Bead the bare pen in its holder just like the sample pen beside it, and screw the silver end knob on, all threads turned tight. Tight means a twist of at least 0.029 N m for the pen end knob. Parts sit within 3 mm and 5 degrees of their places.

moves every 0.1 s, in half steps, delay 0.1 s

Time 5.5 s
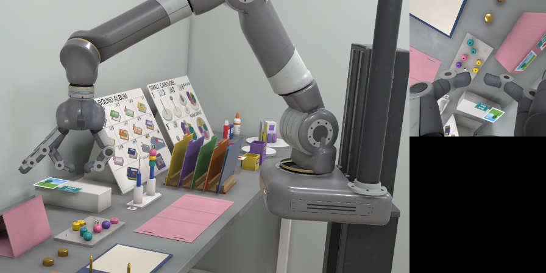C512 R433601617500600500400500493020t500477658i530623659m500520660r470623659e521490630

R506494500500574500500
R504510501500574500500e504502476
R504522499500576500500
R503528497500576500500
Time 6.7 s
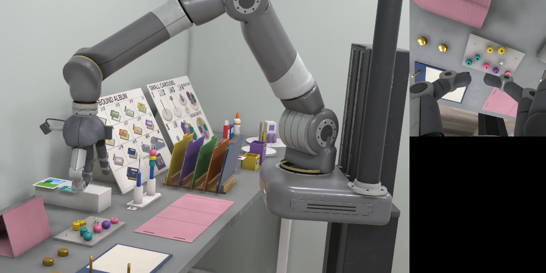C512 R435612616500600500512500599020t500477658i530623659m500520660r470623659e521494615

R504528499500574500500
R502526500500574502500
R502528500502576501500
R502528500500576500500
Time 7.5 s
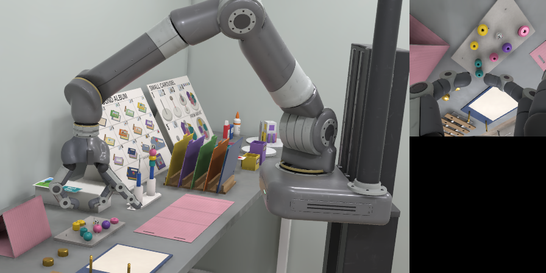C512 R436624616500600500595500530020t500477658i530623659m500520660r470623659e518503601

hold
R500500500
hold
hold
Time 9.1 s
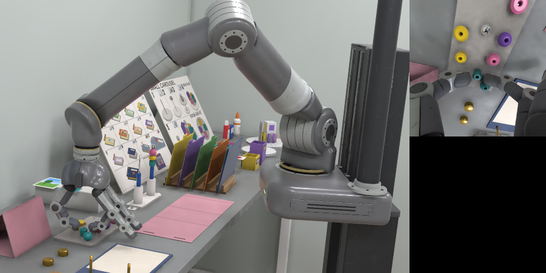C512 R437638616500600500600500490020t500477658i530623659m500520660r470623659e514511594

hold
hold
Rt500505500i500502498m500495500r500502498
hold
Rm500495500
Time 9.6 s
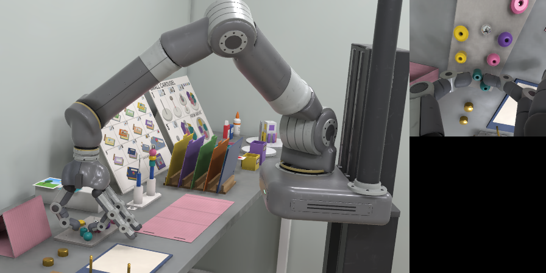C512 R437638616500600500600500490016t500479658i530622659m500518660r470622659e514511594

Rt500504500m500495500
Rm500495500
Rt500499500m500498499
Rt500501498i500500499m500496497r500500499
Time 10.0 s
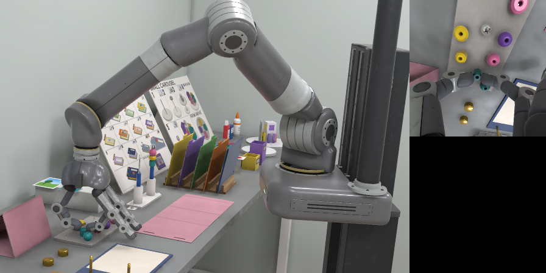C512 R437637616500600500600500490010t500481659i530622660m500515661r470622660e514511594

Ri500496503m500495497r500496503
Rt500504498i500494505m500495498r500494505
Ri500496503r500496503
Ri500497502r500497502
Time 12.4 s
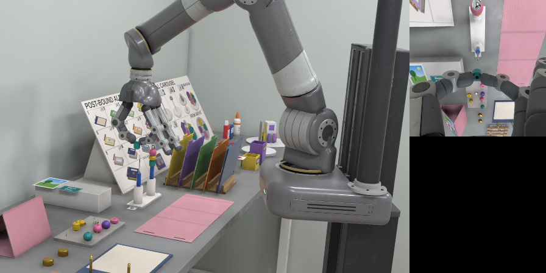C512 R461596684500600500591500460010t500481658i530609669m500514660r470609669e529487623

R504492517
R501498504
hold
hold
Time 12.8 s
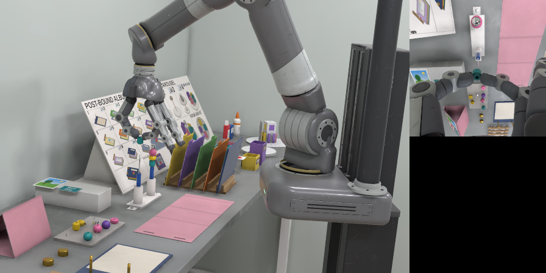C512 R462595687500600500591500459010t500481658i530609669m500514660r470609669e529486626

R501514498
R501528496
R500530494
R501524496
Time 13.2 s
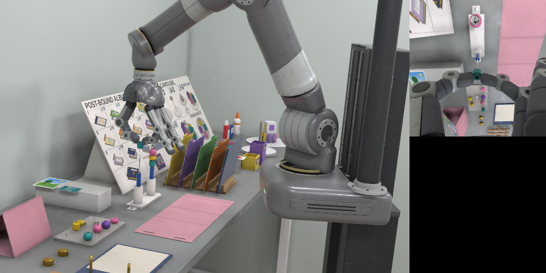C512 R462599686500600500591500459010t500481658i530609669m500514660r470609669e527487625

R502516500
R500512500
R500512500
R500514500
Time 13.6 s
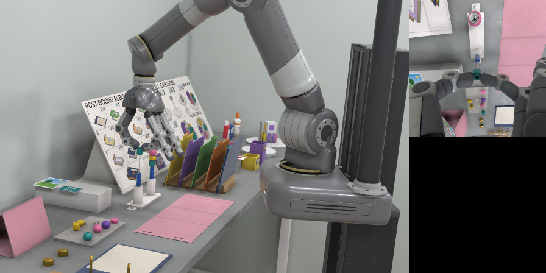C512 R462602686500600500591500459010t500481658i530609669m500514660r470609669e525488624

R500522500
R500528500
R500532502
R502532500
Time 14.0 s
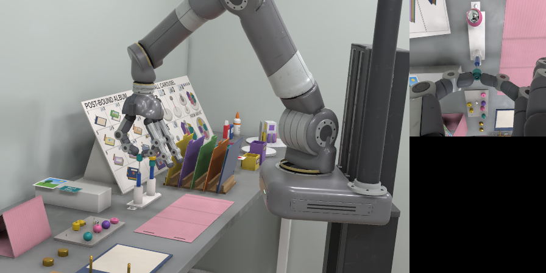C512 R462608686500600500591500459010t500481658i530609669m500514660r470609669e523490624

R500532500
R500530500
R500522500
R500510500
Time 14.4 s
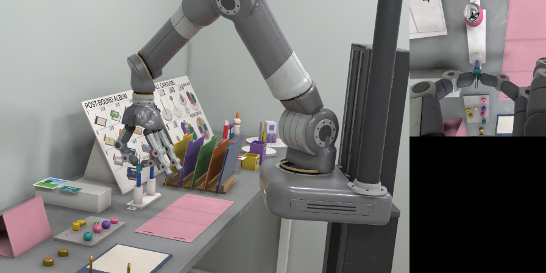C512 R462615686500600500591500459010t500481658i530609669m500514660r470609669e519493624

R500504500
hold
hold
hold
Rt500502499m500497499
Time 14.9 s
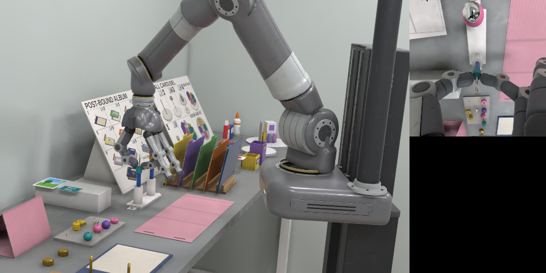C512 R462616686500600500591500459010t500481658i530609669m500514660r470609669e518493624

Rt500499500i500501500m500499500r500501500
Rt500498500m500502500
Rt500497500m500503500
Rt500494500i500503498m500507500r500503498
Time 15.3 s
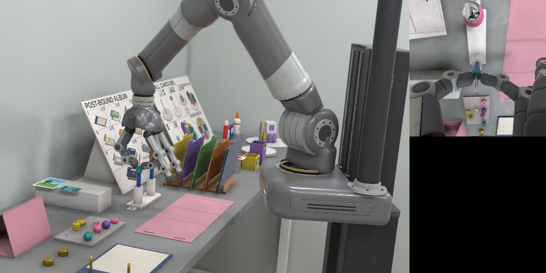C512 R462615686500600500591500459011t500480658i530609669m500514660r470609669e518493624

Rt500496500i500509494r500509494
Rt500498500i500511492r500511492
Ri500510492r500510492
Ri500507494r500507494
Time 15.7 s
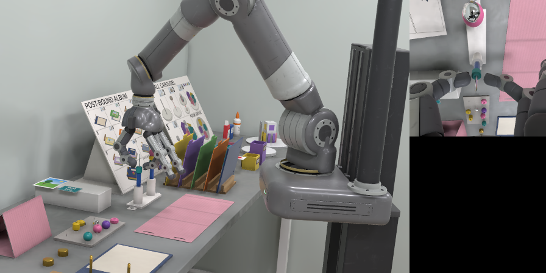C512 R462615686500600500591500459021t500476658i530617664m500521661r470617664e518493624

Ri500504496r500504496
Ri500503497r500503497
R500498500i500503497r500503497
R500494500i500505496r500505496
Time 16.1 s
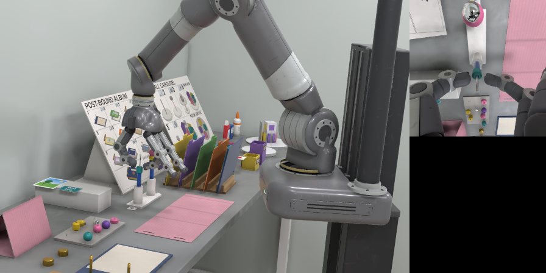C512 R462615686500600500591500459022t500476658i530621660m500521661r470621660e518493624

R500490500
R500480498i500503497r500503498
R499464496
R489460480
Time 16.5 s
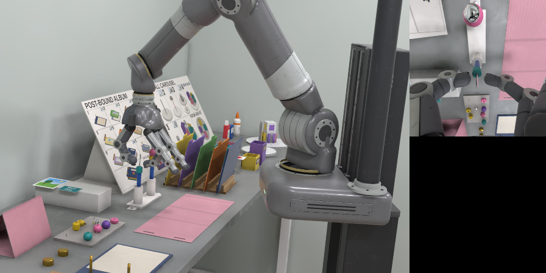C512 R462613686500600500591500459022t500476658i530625657m500521661r470625656e519492624

R470468454e518494483
R456488433
R453510421500502500500
R453524419
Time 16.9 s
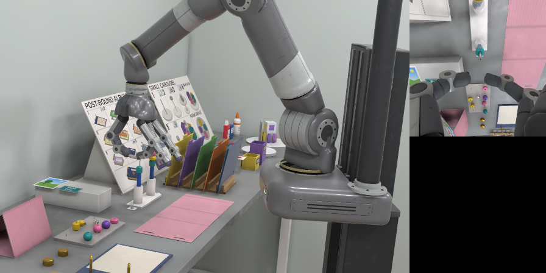C512 R457606677500600500591500459022t500476658i530625656m500521661r470624658e523491620

R451530420500502500500
R451532422
R451532422
R453532421498502500500
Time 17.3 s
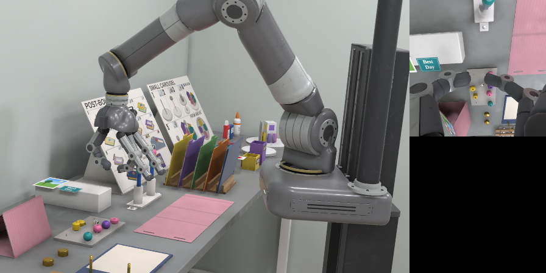C512 R446613659500600501590500457022t500476658i530625656m500521661r470624658e519497610

R454534423
R454538425
R458542430
R468542448500500502500
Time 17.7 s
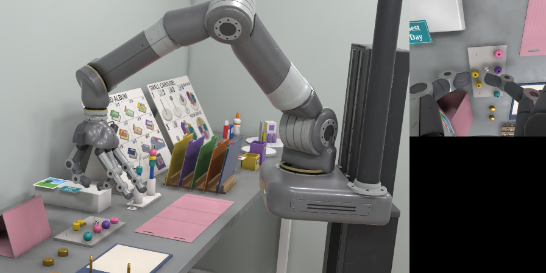C512 R436620642501600500590499456022t500476658i530625656m500521661r470624658e514506602

R481538472
R494528491
R498512499
hold
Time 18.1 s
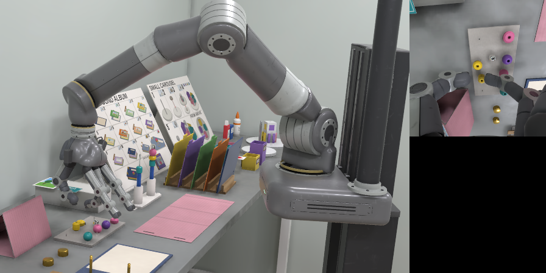C512 R431629634500600501590500456022t500476658i530625656m500521661r470624658e510513597

hold
hold
R500512500
R500528500
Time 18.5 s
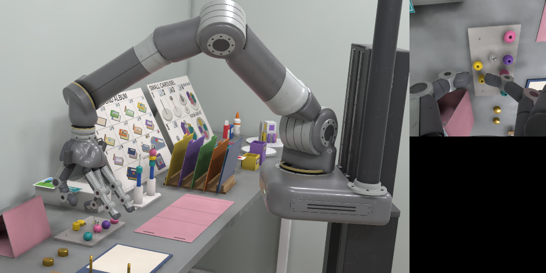C512 R431629634500600500590500456022t500476658i530625656m500521661r470624658e510513597

R500536500
R502536500
R502530500
R500522500
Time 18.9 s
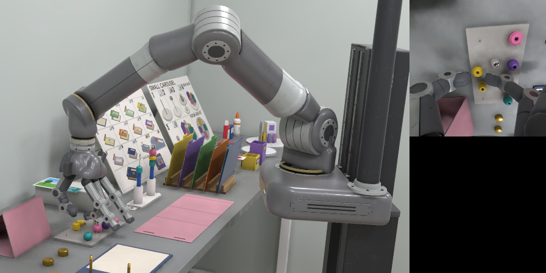C512 R431637634500600500590500456022t500476658i530625656m500521661r470624658e507516596

R500514500
R500506502
R500502502
hold
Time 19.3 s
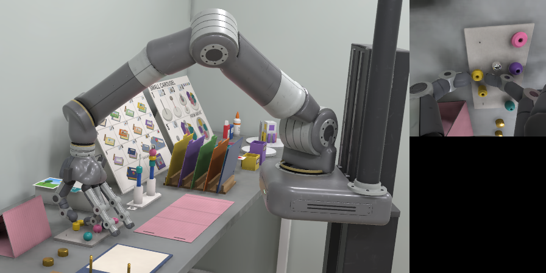C512 R431640634500600500590500456022t500476658i530625656m500521661r470624658e506518596

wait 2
Rt500505500m500494500
hold
Rt500505500m500494500
Rt500501500m500498500
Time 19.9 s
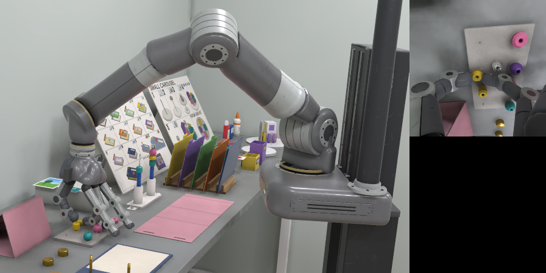C512 R431640634500600500590500456015t500479658i530625656m500517661r470624658e506518596

Rt500500499i500498502m500496498r500500499
Rt500502498i500493506m500494497r500496503
Ri500493506m500495497r500493506
Rt500504498i500492506m500495498r500494504
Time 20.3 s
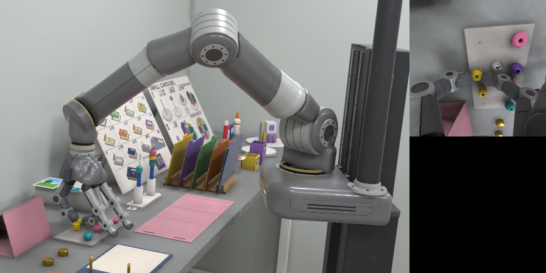C512 R431640634500600500590500456014t500479658i530621660m500516660r470618663e506518596

R500498500i500492506r500496503
R500494500i500492506r500497502
R501482504i500492505r500494504
R504464509500498500500i500492505r500495503
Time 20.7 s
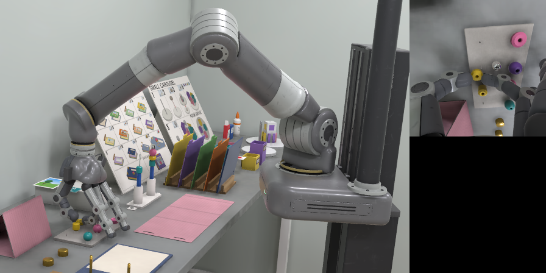C512 R431639634500600500590500456014t500479658i530612667m500516661r470612667e506517596

R514450523500488500500i500493504r500495503
R527444543500474500500i500493504r500496502
R536442561500466498500i500494503r500496502e528438553
R542446570500464498500r500496502
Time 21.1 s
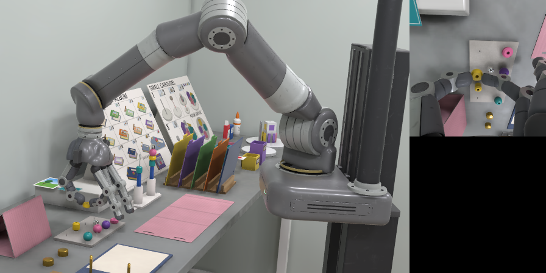C512 R435628641499600500595501469014t500479658i530603672m500516661r470606671e511510600

R543452572500462500500r500496502
R542454570500462500500
R543454572500462498500
R543454574500464498500
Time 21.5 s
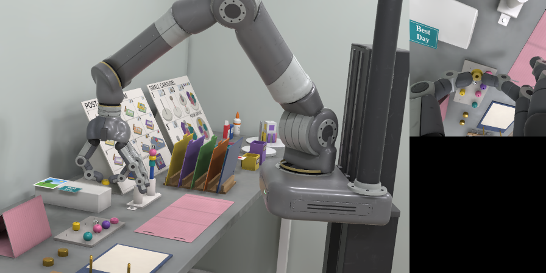C512 R445617657499600500600501498014t500479658i530600674m500516661r470601673e517497614

R543454572501464498500
R543454572502462500500
R543456572500464500500
R543456572500464498500
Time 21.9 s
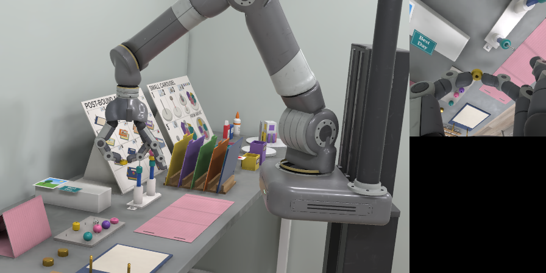C512 R454606673499600500596501526014t500479658i530600674m500516661r470601673e525488626

R537460563501470498500
R529468548502480500500
R518480531500490500500
R507492513
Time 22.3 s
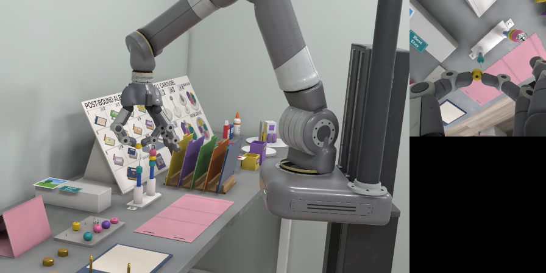C512 R462598685499600500589501545014t500479658i530600674m500516661r470601673e533483634

hold
hold
hold
R502510501
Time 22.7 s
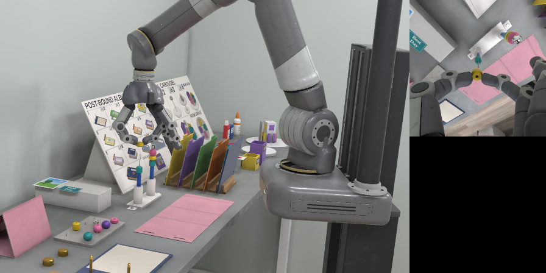C512 R462598686500600500589500545014t500479658i530600674m500516661r470601673e533483635

R504522501
R502522500
R502518500
R502514500
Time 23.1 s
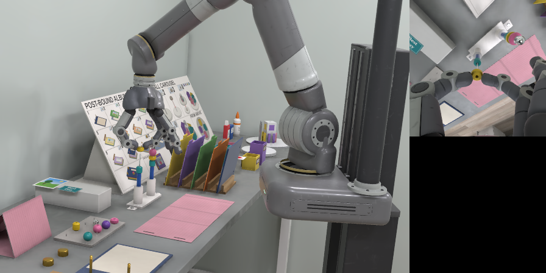C512 R462602686500600500589500545014t500479658i530600674m500516661r470601673e531484635

R500512500
R498512500
R500514500
R500518500
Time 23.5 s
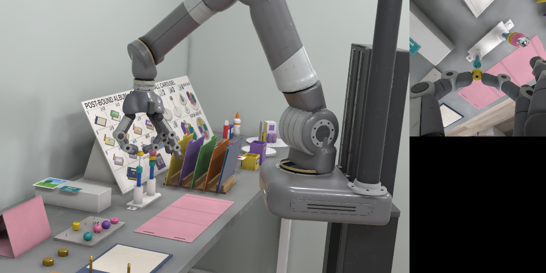C512 R462605686500600500589500545014t500479658i530600674m500516661r470601673e530484635

R500524500
R500528500
R502526500
R502516500
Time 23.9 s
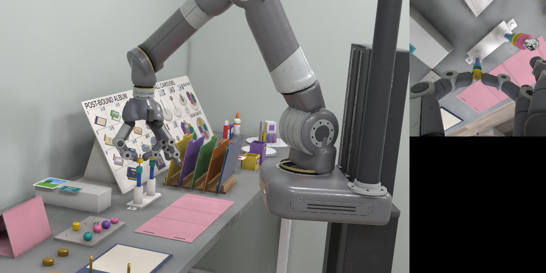C512 R462610686500600500589500545014t500479658i530600674m500516661r470601673e526486634

R500508500
R500504500
R500502500
hold
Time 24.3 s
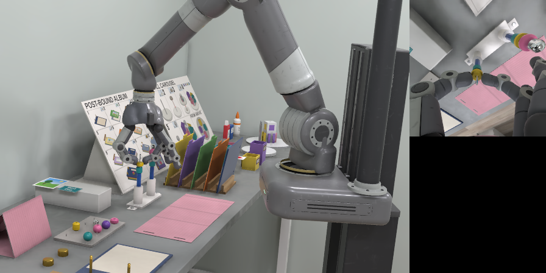C512 R463612686500600500589500545014t500479658i530600674m500516661r470601673e525487634

R500500500
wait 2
Rt500502499m500497499
Rt500499500m500499500
Rt500498500m500502500
Rt500497500m500503500
Rt500496500i500504498m500506500r500504498
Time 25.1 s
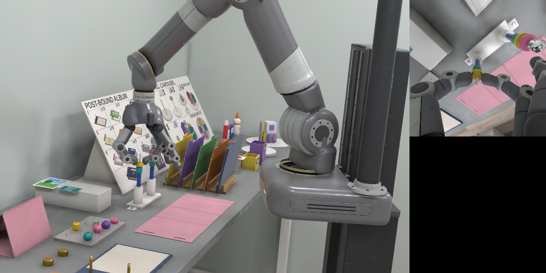C512 R463612686500600500589500545014t500478658i530600674m500516661r470601673e525487634

Rt500498500i500514492r500514492
Ri500516490r500516490
Ri500516489m500501499r500513490
R500498500t500501500i500512491r500509492
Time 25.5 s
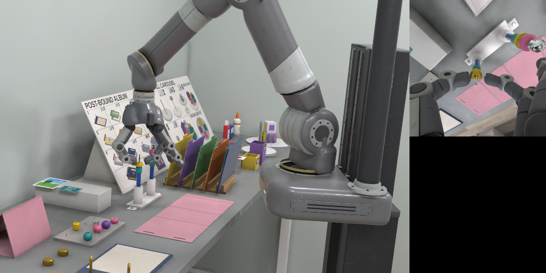C512 R463612686500600500589500545023t500476658i530612667m500522661r470614666e525487634

Rr500510492
R500494500i500504497
R500492500r500508493
R499480496500498500500i500501499r500504497
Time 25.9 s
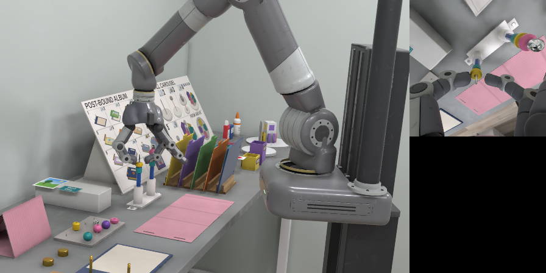C512 R463612686500600500589500545022t500476658i530624658m500522660r470622660e525487634

R498464490500496500500i500502498
R490458469500478500500
R481466441500450500500
R474478420500432500500
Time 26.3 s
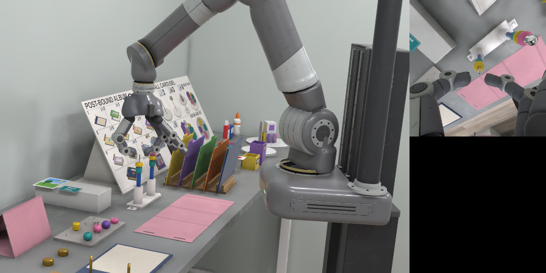C512 R462605683500600500586501552022t500476658i530623659m500522660r470625657e531484634

R474488414500426498500i500503497
R474496412500426498500
R471500410500426500500
R471504410500426500500
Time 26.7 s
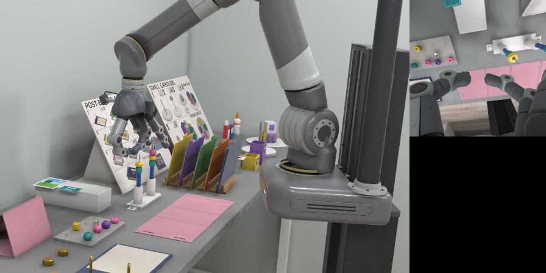C512 R456602665500600500546500589022t500476658i530623659m500522660r470625656e535482633

R474512412498426500500
R472522414498426500500
R475532418498426500500
R476544423498426500500
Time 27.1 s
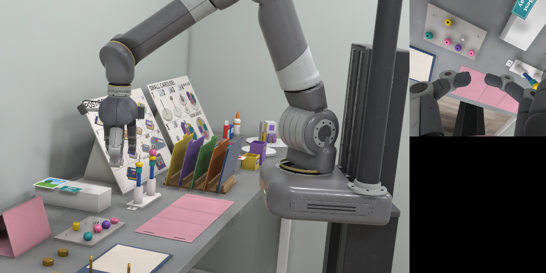C512 R450605645500600500490500599022t500476658i530622659m500522660r470625656e533484630

R478554431499428502500
R480564439499428502500
R483570449500430500500
R488566462500442500500
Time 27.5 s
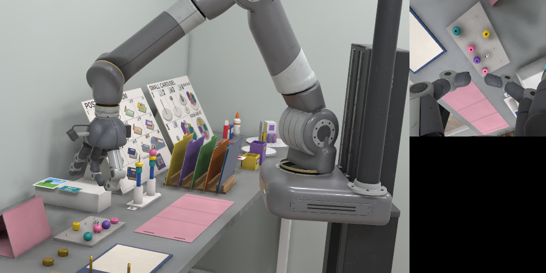C512 R445616629500600500437500578022t500476658i530622659m500522660r470625656e525488626

R493554479498464500500
R499534494499484502500
R500514500
hold
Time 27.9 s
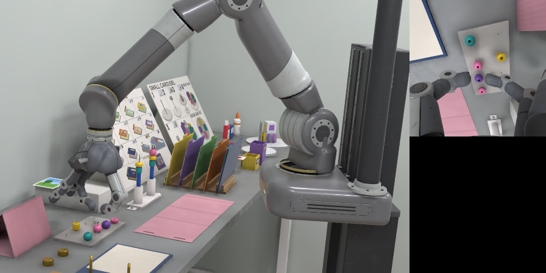C512 R444628623500600500416500555022t500476658i530622659m500522660r470625656e517493624

hold
R500500502500500500500
R500506502500502500500
R499520502500506500500
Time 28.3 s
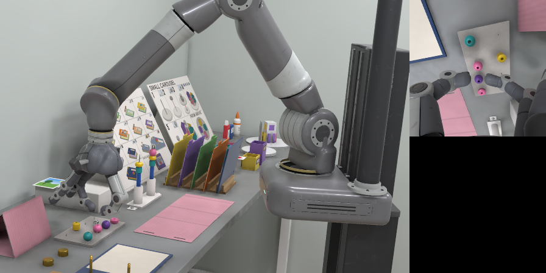C512 R444628623500600500416500555022t500476658i530622659m500522660r470625656e517493624

R498532500500506500500
R498536500
R500534500
R500526500
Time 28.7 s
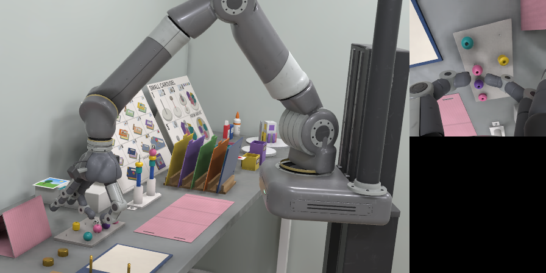C512 R443634623500600500418500557022t500476658i530622659m500522660r470625656e514496623

R500516500
R500510500
hold
hold
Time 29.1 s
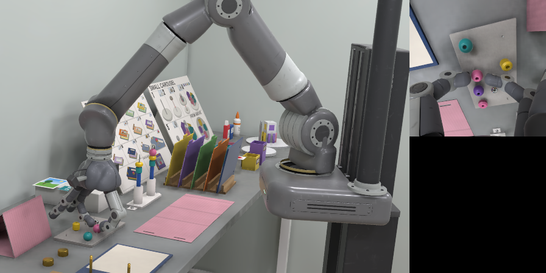C512 R443639623500600500418500557022t500476658i530622659m500522660r470625656e512498622

hold
Rt500505500i500502498m500495500
hold
Rm500495500
Rt500504500m500495500
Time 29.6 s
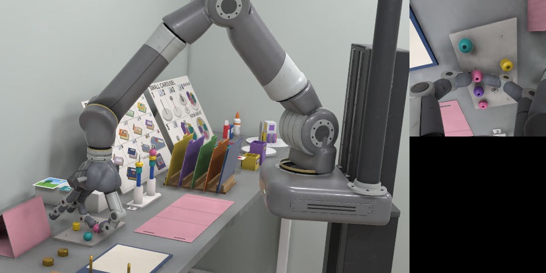C512 R443639623500600500418500557016t500479658i530622660m500519660r470625656e512498622

Rt500500499m500498499r500498502
Rt500501498i500499501m500496497r500493506
Ri500495504r500493506
Rt500504498i500493505m500495498r500492506
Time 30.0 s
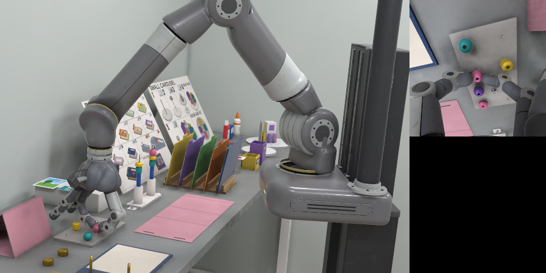C512 R443639623500600500418500557014t500480658i530621660m500517660r470623659e512498622

R500498500i500493505r500492506
R500494500i500493505r500492506
R501482504i500492505r500492505
R502466510i500493505r500492505
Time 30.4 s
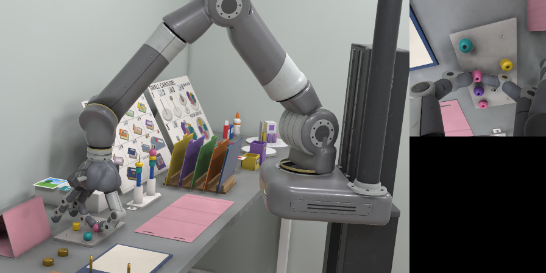C512 R443638623500600500418500557014t500480658i530613667m500517660r470613666e512498623

R509452527500494500500i500494503r500492505
R517444551500486500500i500496502r500493504
R523442573500482498500
R525444584500480498500i500496502m500494497r500497501
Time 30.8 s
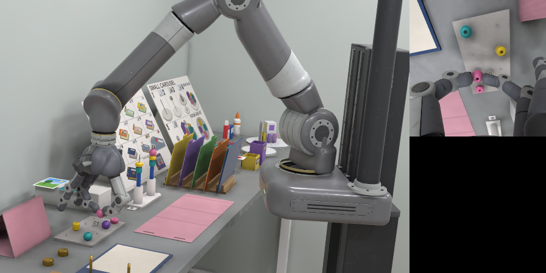C512 R445629629499600500415499553014t500480658i530604672m500518660r470603672e518492627

R526450588500478500500
R526452588500478500500
R529454590500480498500
R527454590501480498500
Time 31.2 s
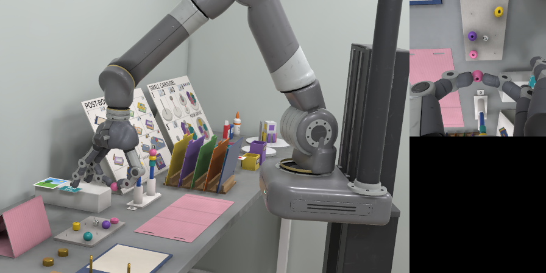C512 R451617649499600500408499538014t500480658i530601674m500518660r470600673e527485638

R527454590502478500500
R529454590502478500500
R528454588501480498500
R525456584500482498500
